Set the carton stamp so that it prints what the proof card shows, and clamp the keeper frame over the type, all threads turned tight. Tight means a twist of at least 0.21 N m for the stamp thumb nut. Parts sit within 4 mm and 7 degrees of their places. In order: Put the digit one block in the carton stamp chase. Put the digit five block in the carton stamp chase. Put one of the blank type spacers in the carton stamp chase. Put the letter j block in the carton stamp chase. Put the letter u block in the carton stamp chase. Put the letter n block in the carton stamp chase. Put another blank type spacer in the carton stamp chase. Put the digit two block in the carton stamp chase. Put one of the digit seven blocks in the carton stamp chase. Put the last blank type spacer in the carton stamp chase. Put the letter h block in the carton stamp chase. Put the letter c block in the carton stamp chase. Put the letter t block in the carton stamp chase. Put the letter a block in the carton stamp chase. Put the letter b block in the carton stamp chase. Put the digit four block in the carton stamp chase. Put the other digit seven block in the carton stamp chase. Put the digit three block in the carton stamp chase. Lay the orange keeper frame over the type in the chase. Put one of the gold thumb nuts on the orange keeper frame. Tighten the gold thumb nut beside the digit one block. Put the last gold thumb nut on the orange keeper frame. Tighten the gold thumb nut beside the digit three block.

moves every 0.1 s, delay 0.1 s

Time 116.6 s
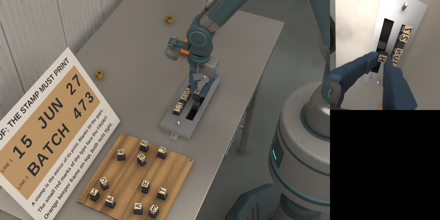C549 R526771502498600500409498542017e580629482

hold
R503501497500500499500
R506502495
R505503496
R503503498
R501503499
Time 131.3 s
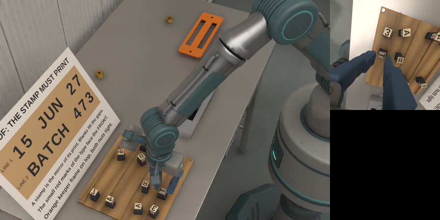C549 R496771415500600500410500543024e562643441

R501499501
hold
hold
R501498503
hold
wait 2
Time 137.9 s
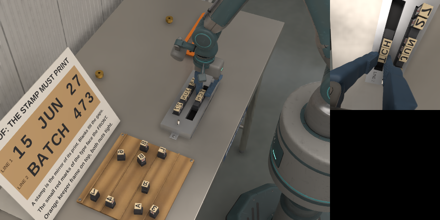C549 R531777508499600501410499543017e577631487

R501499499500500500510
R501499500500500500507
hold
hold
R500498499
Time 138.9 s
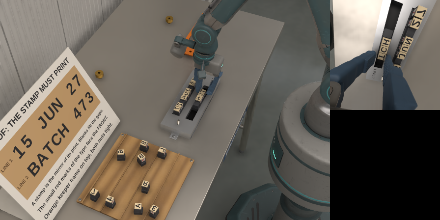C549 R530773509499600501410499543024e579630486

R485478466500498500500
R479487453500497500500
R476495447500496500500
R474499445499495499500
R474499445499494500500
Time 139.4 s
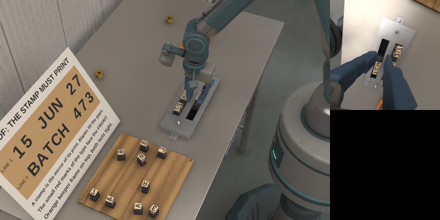C549 R519765484500600502407499537021e580628473

R475499445499494500500
R475499445499494500500
R475500445498493500500
R475500445498493500500
R475499445498493500500
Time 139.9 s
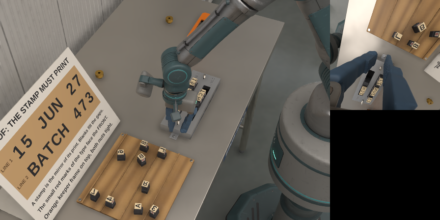C549 R506765458500600502404500526021e573631463

R475499445499493500500
R475500446499493501500
R475500446498494501500
R475499446498494500500
R475499447499495500500
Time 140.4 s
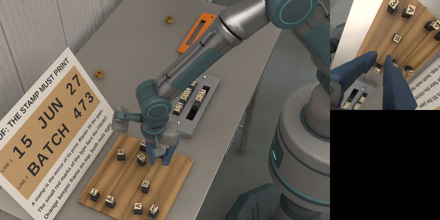C549 R492765428500600501401500514021e564639450

R477500451499496500500
R480500457499497501500
R484504466499498501500
R489509475499498500500
R493513487
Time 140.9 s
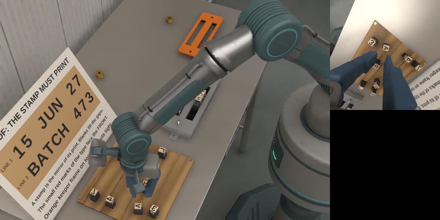C549 R480767405501600501400501508021e556651437

R497513496
R500507500499500501500
hold
hold
hold
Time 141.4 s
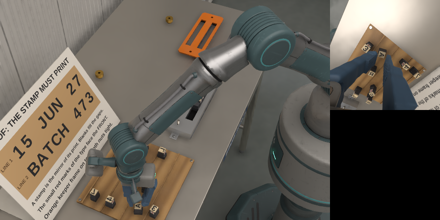C549 R479771402501600500400501507021e553655434

hold
hold
R502499502
R502498503
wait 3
R501505501
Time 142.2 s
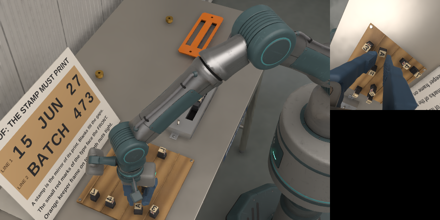C549 R479771403501600500400500507021e553655435

R501510501
R501512501
R501510501
R502507501
R502504501
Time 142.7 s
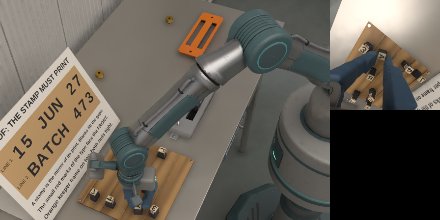C549 R479776403501600500400501507021e551657434

R502502500
R502500500500500500491
hold
R501499501
hold
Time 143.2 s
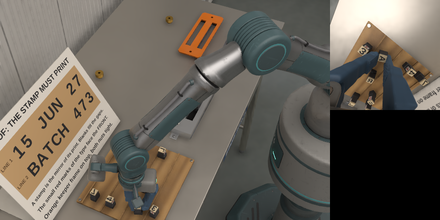C549 R479778403501600500400501507017e551658433

R501497501
R501487501
R502475502
R505462509
R509458519500501500500
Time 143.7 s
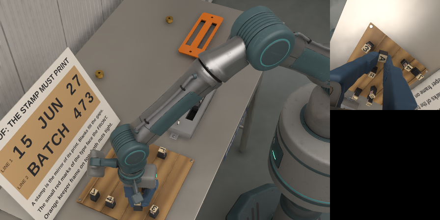C549 R480771404501600500400501507017e552655434

R516471535500502500500
R523489549500503500500
R526498555500504500500
R526499556501505500500
R526499555501505500500
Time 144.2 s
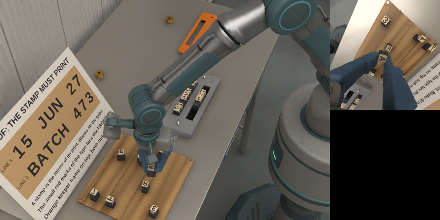C549 R490762426500600499401500513017e563641446

R526499555501506499500
R526499556501506499500
R526499556501506500500
R526498555501507500500
R526498555501507500500
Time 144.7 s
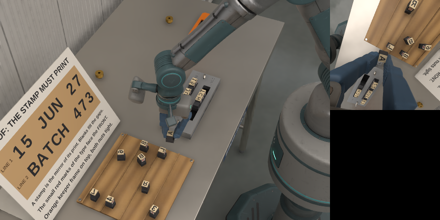C549 R504762456499600500403499524017e572632460

R526499555501506500500
R526499555501506500500
R526499555501506500500
R525499556501506500500
R525499556501505500500
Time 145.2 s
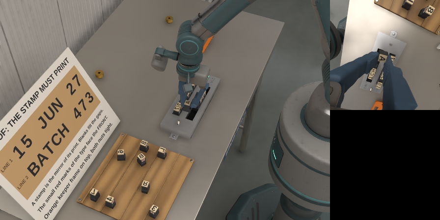C549 R518762485498600499406499535017e582627473

R525499554502505500500
R524500550502504500500
R520502544501503499500
R515510532501502499500
R508519519
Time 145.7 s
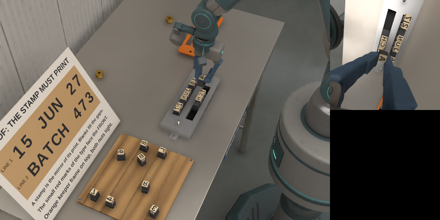C549 R531764513498600499409499542017e587626485

R504520507
R501515502
R501507499
hold
hold
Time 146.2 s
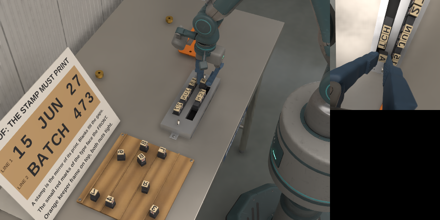C549 R532771515499600500409499542017e582629488

hold
R500499500
hold
R500499499
R500499498
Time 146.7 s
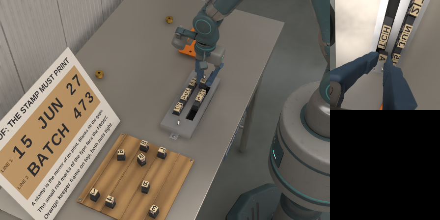C549 R531771515499600500409499542017e582629488

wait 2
R501499499
hold
R503500498
R506502495
R506503495501500500500
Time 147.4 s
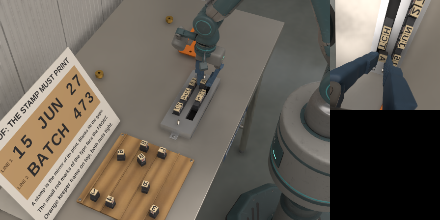C549 R532771514499600500409499542017e582629488

R503503497
R501503499
R501503499
R501504499
R501505499
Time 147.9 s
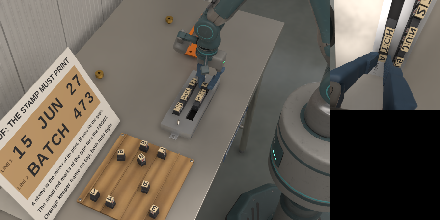C549 R533774513499600501409499542017e581630488

R500507499
R500506498
R500504499
hold
hold
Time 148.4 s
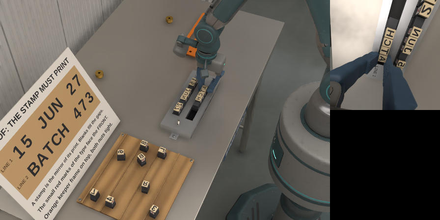C549 R533777513499600501409499542017e578631489

R501499499500500500510
R500499499500500500507
hold
hold
hold
R501497500
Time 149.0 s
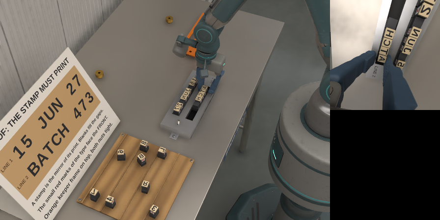C549 R532777513499600501409499542024e578631489

R500494500
R500484500
R499475496
R489474482500502500500
R477479465500505500500
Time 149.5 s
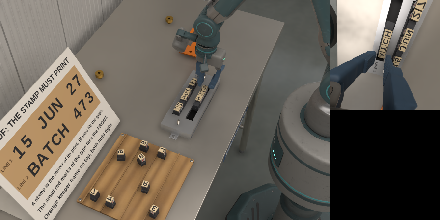C549 R532769512499600501410499543024e582629487

R468488454500507500500
R465495450500509500500
R463499448499511500500
R463499447498512500500
R464500448499513500500
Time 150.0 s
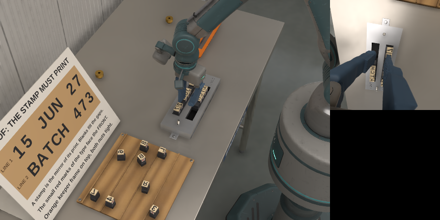C549 R513765487500600502418499557024e577629476

R464499448499513500500
R464499448498512501500
R464500449498512501500
R466500452499510500500
R469500456499508500500
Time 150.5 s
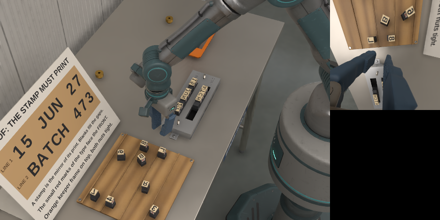C549 R491765457501600501434500575024e563638461

R475504464499505501500
R482509474499503501500
R490513486499502501500
R496514495
R500508500
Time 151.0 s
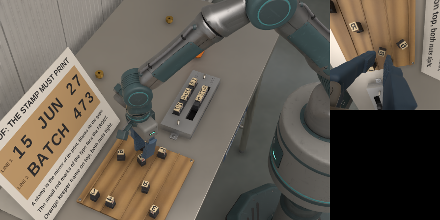C549 R482771444500600500439500579024e555646455

hold
hold
hold
hold
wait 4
R502504501500501500500
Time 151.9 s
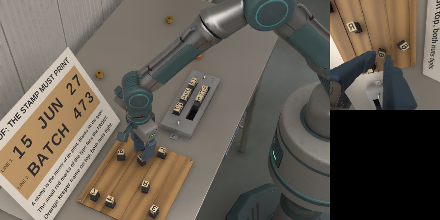C549 R482771445500600500439500579024e555646455

R502510500
R502512500
R501510500
R502507500
R502505500
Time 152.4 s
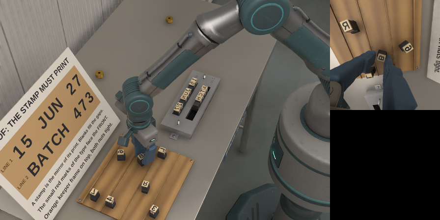C549 R482777444500600500440500580024e553648455

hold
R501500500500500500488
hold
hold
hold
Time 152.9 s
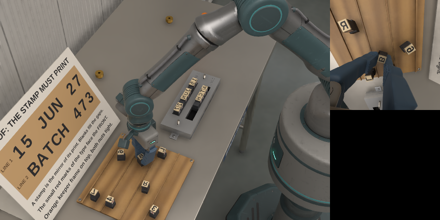C549 R483778444500600500439500580017e552649455

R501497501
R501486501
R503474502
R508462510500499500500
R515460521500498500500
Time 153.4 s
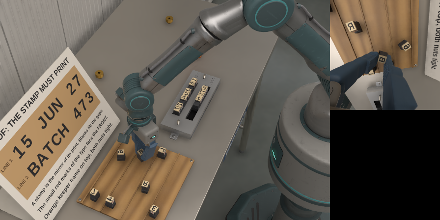C549 R483771445500600500439500579018e555646455

R524473536500495500500
R532490547500493500500
R535498552500491500500
R535499553501490500500
R536499553501489500500
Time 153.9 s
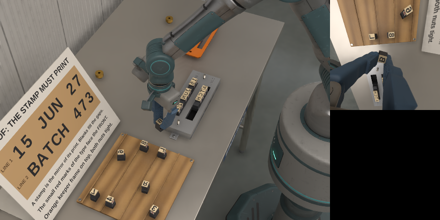C549 R500762470499600499429500570017e571633468

R536499553501488500500
R536499553501487500500
R536499553502488500500
R536499552502489499500
R535499552501490499500
